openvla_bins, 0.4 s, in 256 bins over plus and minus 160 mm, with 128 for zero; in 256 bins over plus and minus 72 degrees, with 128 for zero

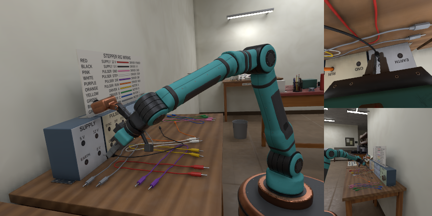R -177 156 682, -64 69 35, -30 20 -93, 11. Camera 310, -9 -98 -18

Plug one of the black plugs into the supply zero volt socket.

123 123 128 128 128 128 0
